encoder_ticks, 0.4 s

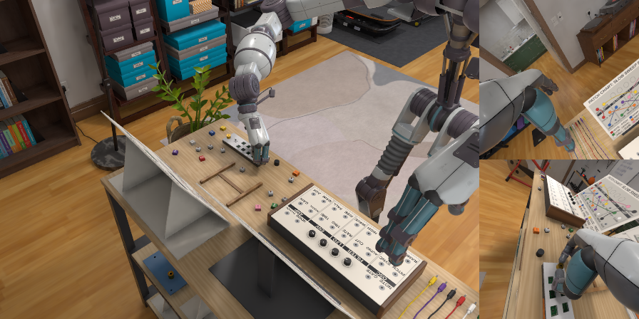R joints 62 57 -69 103 87 -48 -39, 599 -198 24, 1 0 -100, 29 96 0, 6, tips 25 39 133, 27 77 135, 9 54 92. L joints 99 64 -59 88 73 -81 20, 771 487 483, 0 0 -100, -100 0 0, 119, tips 22 14 152, 30 -130 154, 6 -130 154. Torso joints 533. Base. Camera 1186 669 936, -38 -65 -66, -86 52 -1
2753,2696,1262,3225,3033,1498,1609,6,25,39,133,27,77,135,9,54,92,3173,2776,1371,3048,2876,1132,2280,119,22,14,152,30,-130,154,6,-130,154,533,0,0,2048

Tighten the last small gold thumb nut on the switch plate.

2819,2591,1244,3074,3224,1195,1089,6,25,39,133,27,77,135,9,54,92,3172,2776,1371,3047,2877,1133,2279,119,22,14,152,30,-130,154,6,-130,154,533,0,0,2048
